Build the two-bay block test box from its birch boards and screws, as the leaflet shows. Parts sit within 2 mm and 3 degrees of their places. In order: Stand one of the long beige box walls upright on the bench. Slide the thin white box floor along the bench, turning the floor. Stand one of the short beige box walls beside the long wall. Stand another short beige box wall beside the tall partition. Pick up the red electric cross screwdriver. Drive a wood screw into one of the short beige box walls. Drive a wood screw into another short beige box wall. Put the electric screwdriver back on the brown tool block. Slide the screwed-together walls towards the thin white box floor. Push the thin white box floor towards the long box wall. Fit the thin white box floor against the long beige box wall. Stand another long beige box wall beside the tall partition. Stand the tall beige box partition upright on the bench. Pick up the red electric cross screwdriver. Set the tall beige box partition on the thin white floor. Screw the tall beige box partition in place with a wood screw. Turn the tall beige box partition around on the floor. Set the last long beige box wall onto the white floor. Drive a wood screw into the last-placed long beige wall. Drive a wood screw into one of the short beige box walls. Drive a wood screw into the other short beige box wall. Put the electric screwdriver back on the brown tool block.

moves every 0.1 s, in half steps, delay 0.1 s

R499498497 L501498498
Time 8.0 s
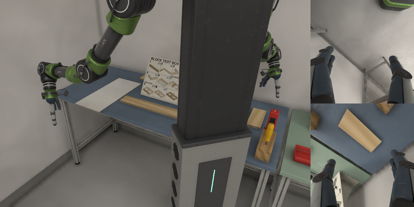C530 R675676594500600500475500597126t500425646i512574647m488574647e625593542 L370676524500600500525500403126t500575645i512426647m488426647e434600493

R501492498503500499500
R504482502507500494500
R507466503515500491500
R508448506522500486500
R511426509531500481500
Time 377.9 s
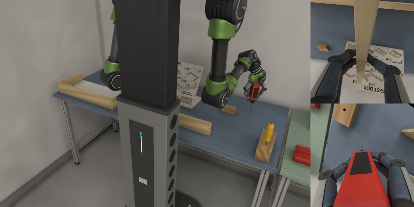C530 R635669567501600499401501490035t500474644i512526646m488526646e568633498 L514666608528592527415510552008t500514643i512489646m488489646e447628532

R448520621502448501500
R448520621502448501500
R448520621504448502500
R448520621503448503500 L499496497
R450518616503450503500
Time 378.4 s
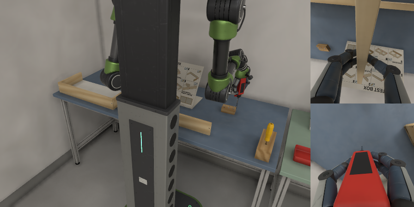C530 R624675593500600499412499452035t500474644i512526646m488526646e572631508 L514666608528592527415510552008t500514644i512490646m488489646e447628532

R454516607502454501500
R462514590502462501500
R468510571502470501500
R478504549504480502500
hold
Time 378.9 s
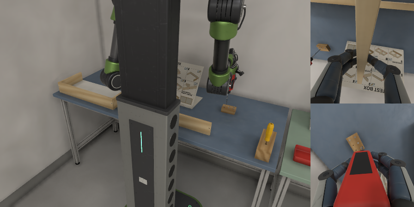C530 R616678612499600499428499431035t500474644i512526646m488526646e574629519 L514666608528592527415510552008t500514644i512490646m488489646e447628532

R495498506502496501500
R498496499
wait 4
R501496498
hold
hold
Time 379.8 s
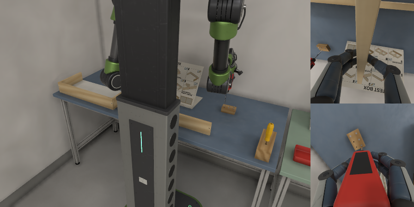C530 R615678614499600499429499429035t500474644i512526646m488526646e574628520 L514666608528592527415510552008t500514644i512490646m488489646e447628532

R501500498
R501504498t500538482i500465483m500465484
R501510498
R501512498
R501514498
R501514498
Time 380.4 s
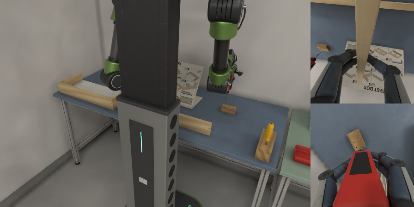C530 R616681614499600499429499429035t500474644i512526646m488526646e574628520 L514666608528592526415510552008t500514644i512490646m488489646e447628532

R498514499
R498510499
R498508499
R499506497
R499506497
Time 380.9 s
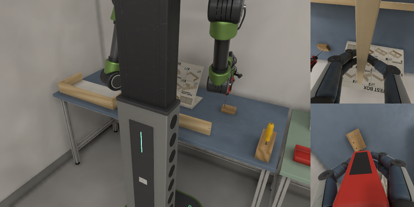C530 R616684614499600499429499429035t500474644i512525646m488526646e574628520 L514666608528592527415510552008t500514644i512490646m488489646e447628532

R499508497 Lt500467481i500534478m500532479
hold
R499508497
R500508496500500500500
hold
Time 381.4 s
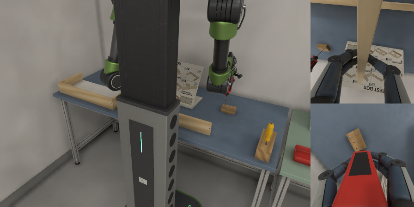C530 R616684614499600500429499429035t500474644i512525646m488526646e574628521 L514666608528592527415510552008t500515644i512490646m488489645e447628532

hold
R498506495
R498502495
R500498496
R499490497
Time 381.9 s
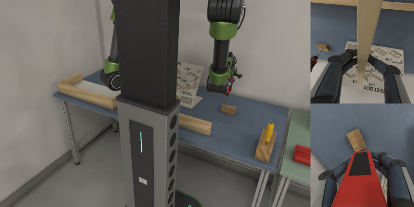C530 R616684614499600500429499429035t500474644i512525646m488525646e574628520 L514666608528592527415510552008t500515644i512490646m488489645e447628532

R499482497
R499470497
R499460497
R499450497
R499440497
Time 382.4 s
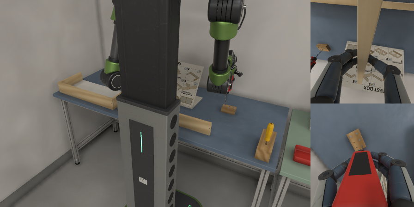C530 R616679614499600500429499429035t500473645i512525646m488525646e574628520 L514666608528592527415510552008t500515644i512490646m488489645e447628532

R499426497
R501416498
R500408500
R499410497
R499422497
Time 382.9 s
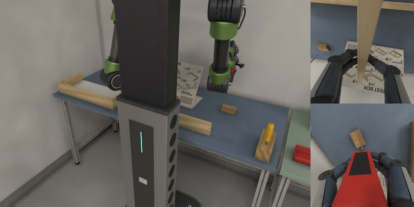C530 R616663614499600500429500429035t500473645i512525646m488525646e575628523 L514666608528592526415510552008t500515644i512490646m488489645e447628532

R499440497
R499462497
hold
hold
hold
